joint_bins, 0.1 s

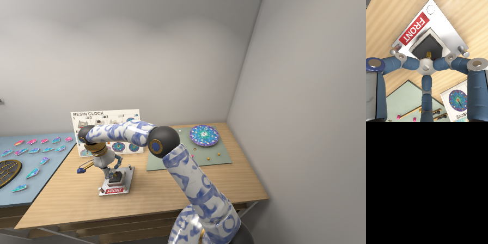R joints -34 50 38 66 -26 74 54, 381 471 112, -7 0 -100, 96 27 -6, 25, tips 0 -22 132, 17 9 133, -18 10 132. Torso joints 530. Base. Camera 25 143 705, 77 -8 -64, -10 -99 0

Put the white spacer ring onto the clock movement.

128 129 128 127 128 128 128 18 128 128 128 128 128 128 128 128 128 128 128 128 128
